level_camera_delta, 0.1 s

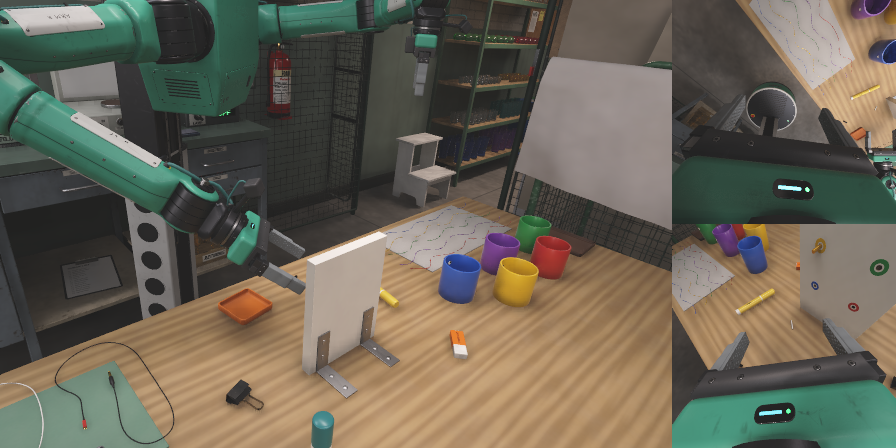R -40 402 657, 84 54 6, 9 -2 -100, 110. L 215 145 1122, 0 100 0, -13 0 -99, 110. Camera 507, 3 43 90, 100 -7 0

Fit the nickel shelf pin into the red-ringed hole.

R500510499503504499500 L500500500500500500500
